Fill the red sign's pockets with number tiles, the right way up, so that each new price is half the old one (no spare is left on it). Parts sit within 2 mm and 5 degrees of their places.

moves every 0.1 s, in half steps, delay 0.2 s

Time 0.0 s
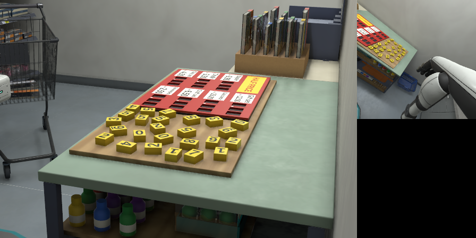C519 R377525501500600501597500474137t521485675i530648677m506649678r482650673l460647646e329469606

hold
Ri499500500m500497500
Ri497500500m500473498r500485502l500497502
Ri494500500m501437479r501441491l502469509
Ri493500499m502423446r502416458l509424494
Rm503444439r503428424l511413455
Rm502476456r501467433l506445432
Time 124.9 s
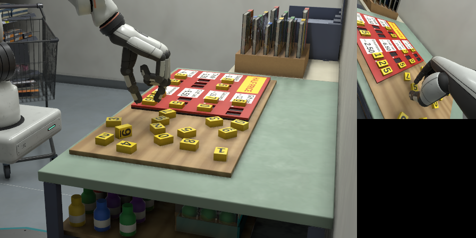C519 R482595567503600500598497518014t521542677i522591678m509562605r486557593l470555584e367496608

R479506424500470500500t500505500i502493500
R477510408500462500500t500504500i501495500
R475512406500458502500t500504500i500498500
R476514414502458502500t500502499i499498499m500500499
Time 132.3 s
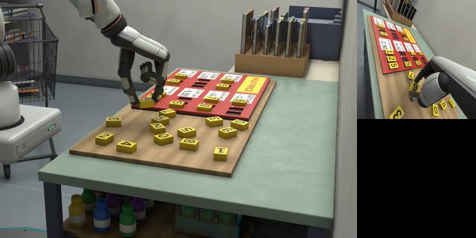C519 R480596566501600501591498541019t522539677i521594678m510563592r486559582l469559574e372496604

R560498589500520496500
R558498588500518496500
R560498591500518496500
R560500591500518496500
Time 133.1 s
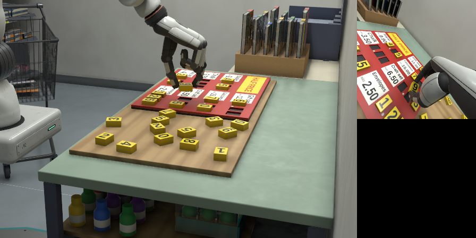C519 R508596606502600500600498510019t522539677i521594678m510563592r485559582l469559574e377497607

R558506588500516496500
R560506591500516498500
R560506589500520498500
R558506584500522498500
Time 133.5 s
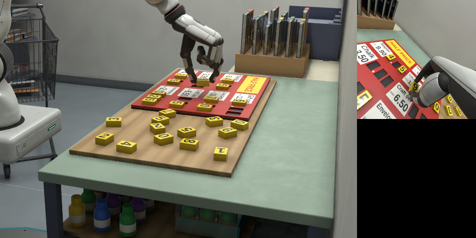C519 R521597625503600500600497498019t522539677i521594678m510563592r485559582l469559574e389499610

R551504576500524496500
R542506563500524496500
R527506542500518498500t499506498r500501499
R514506523500512498500
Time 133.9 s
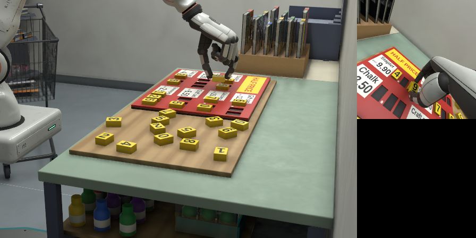C519 R534599644502600499598497482019t522539677i521594678m510563592r485559582l469559574e403505618

R505502508
hold
hold
hold
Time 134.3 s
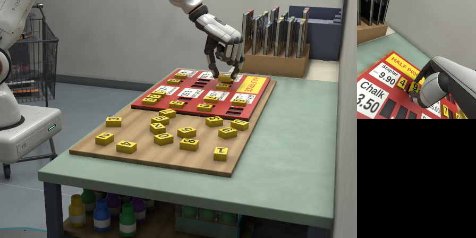C519 R538600650503600498596497472019t521539676i521594678m510563592r486560582l469559574e409508623

hold
hold
R496496496
hold
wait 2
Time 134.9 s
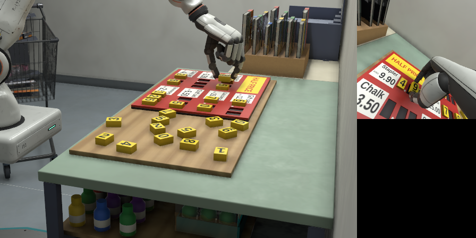C519 R538600650503600498596496472019t520539676i521594678m510563592r486560582l469559574e409508622

R498504500502502500500t501506499
R498510500502504500500
R498514500
R498514500
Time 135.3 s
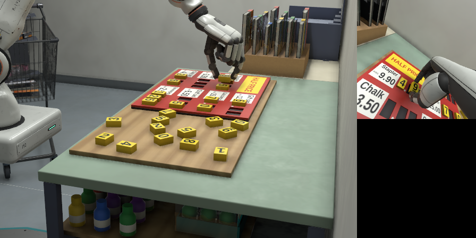C519 R538601650503600499596497471019t521539676i521594678m510563592r486560582l469559574e409508622

R498512498
R498508498t501504499i501496499
R498504498t500501500i500499500
Rt500499500i500501500
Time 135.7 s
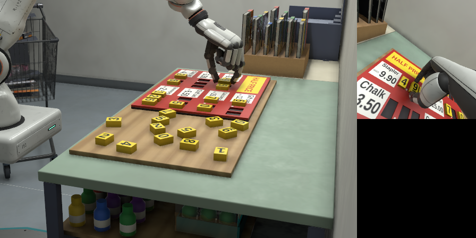C519 R538604650503600499595497470019t521539676i521594678m510563592r486560582l469559574e410509623

R498500500t500499500i500501500
Rt500498500i500502500
Rt500498500i500502500
R498496498t500497500i500503500
